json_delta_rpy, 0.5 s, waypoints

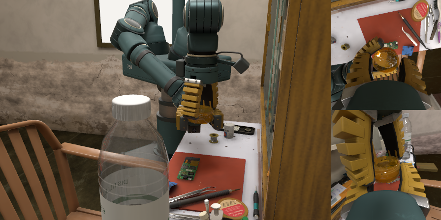R 424 536 129, 57 82 0, 82 -57 0, 53. L 423 534 158, 0 0 -100, 96 27 0, 59. Camera 887 977 365, -60 -73 -31, -77 64 -1

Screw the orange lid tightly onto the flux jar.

{"right": {"position": {"x": 0.2, "y": -0.2, "z": 0.2}, "rotation": {"roll": 0.0, "pitch": 0.0, "yaw": 0.3}, "grip": 0.49}, "left": {"position": {"x": 0.5, "y": 2.2, "z": 13.1}, "rotation": {"roll": 0.0, "pitch": 0.0, "yaw": -0.3}, "grip": 0.66}}
